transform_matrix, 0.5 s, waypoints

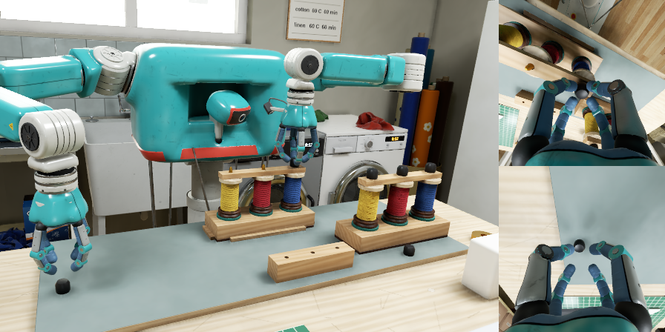R 467 -392 72, -1 0 -100, 71 71 -1, 34, tips 0 -24 123, 24 0 123, 0 24 123, -24 0 123. L 334 108 179, 0 0 -100, -95 31 0, 25, tips 0 19 122, 18 0 122, 0 -19 123, -19 0 122. Base. Camera 1123 -358 422, -88 39 -28, 39 92 5
right matrix: -0.708 0.706 -0.007 0.467 0.706 0.708 -0.004 -0.392 0.002 -0.007 -1.000 0.072; gripper: 0.034; thumb: 0.000 -0.024 0.123; index: 0.024 0.000 0.123; middle: 0.000 0.024 0.123; ring: -0.024 0.000 0.123
left matrix: -0.307 -0.952 -0.001 0.334 -0.952 0.307 0.004 0.108 -0.004 0.002 -1.000 0.179; gripper: 0.025; thumb: 0.000 0.019 0.122; index: 0.018 0.000 0.122; middle: 0.000 -0.019 0.123; ring: -0.019 0.000 0.122
base: 0.000 0.000 0.000

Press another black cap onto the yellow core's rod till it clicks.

right matrix: -0.708 0.706 -0.006 0.467 0.706 0.708 -0.004 -0.393 0.002 -0.007 -1.000 0.072; thumb: 0.000 -0.024 0.122
left matrix: -0.026 -1.000 -0.004 0.395 -1.000 0.026 0.004 0.151 -0.004 0.004 -1.000 0.214; gripper: 0.041; thumb: 0.000 0.027 0.123; index: 0.027 0.000 0.123; middle: 0.000 -0.027 0.122; ring: -0.028 0.000 0.123
